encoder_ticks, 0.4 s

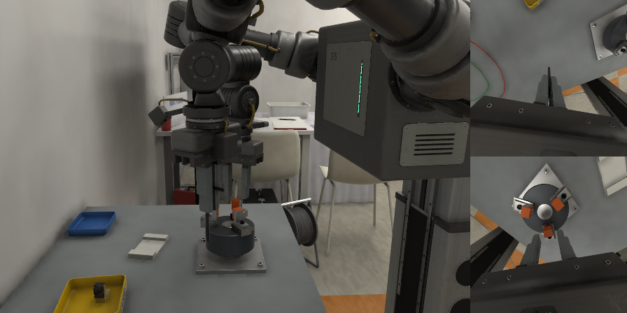R joints 106 8 -109 136 -67 -1 161, 338 -89 148, 1 1 -100, 82 -58 0, 32. L joints 117 29 -109 128 -71 15 144, 420 190 231, 0 0 -100, -70 -71 0, 4. Torso joints 724. Base. Camera 460 784 457, -13 -96 -25, -99 13 0
3253,2137,812,3596,1282,2038,3877,32,3382,2377,806,3509,1241,2224,3681,4,724,0,0,2048

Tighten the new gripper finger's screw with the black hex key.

3290,2222,819,3604,1277,2088,3444,26,3382,2375,807,3510,1241,2224,3685,0,724,0,0,2048
